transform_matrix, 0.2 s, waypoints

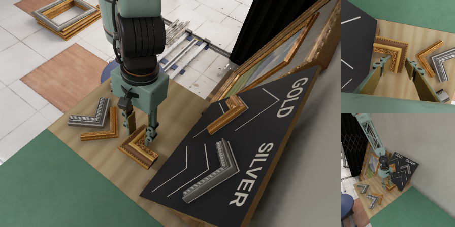R 569 -566 60, 7 -15 -99, -100 -6 -7, 55. Base. Camera 791 -793 687, -25 47 -85, 81 59 8
matrix: 0.051 -0.996 0.073 0.569 -0.987 -0.061 -0.146 -0.566 0.150 -0.065 -0.987 0.060; gripper: 0.055
base: 0.000 0.000 0.000

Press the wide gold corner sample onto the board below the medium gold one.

matrix: 0.312 -0.941 0.130 0.566 -0.919 -0.334 -0.209 -0.551 0.241 -0.054 -0.969 0.074; gripper: 0.046
